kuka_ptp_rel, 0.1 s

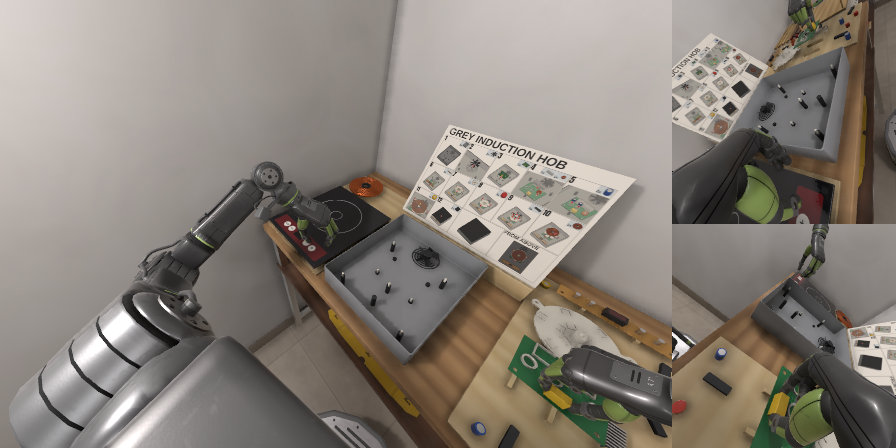R joints 26 59 -24 120 88 -77 -34, 375 -219 99, 1 -1 -100, 27 96 -1, 13, tips 15 27 124, 15 65 125, 6 44 67, -10 40 60, -21 40 54. L joints 15 54 3 105 87 -88 -44, 418 337 110, 4 -2 -100, -48 88 -3, 37, tips 15 -21 124, 23 -73 125, 7 -72 125, -10 -40 66, -22 -39 60. Torso joints 447. Base. Head 35 43. Camera 90 48 572, 60 42 -68, 57 -82 0

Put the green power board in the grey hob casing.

R: PTP_REL {A1 1.63, A2 0.05, A3 0.34, A4 0.30, A5 1.04, A6 -1.29, A7 1.08}
R: GRIP(0.0)
